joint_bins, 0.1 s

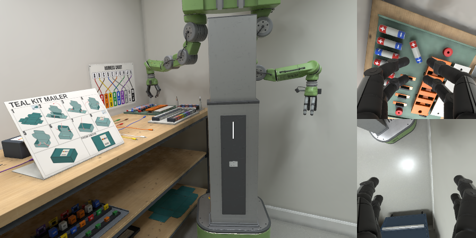R joints 98 -45 67 76 138 122 67, 40 -478 37, 0 0 -100, 89 -46 0, 126, tips 18 -74 147, 18 74 147, -18 74 147, -18 -74 147. L joints 44 32 36 27 43 -114 79, 511 576 105, 8 -5 -100, -10 -99 4, 29, tips 18 25 147, 18 -20 147, -18 -22 147, -18 20 147. Torso joints 813. Base. Camera -1564 133 370, 97 12 -22, 11 -99 -5

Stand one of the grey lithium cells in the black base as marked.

128 128 128 128 128 128 128 255 128 128 128 128 128 128 128 128 128 128 128 128 125 135 120 122 121 135 140 29 128 133 131 128 114 133 128 113 133 128 142 133 128 128 128 128
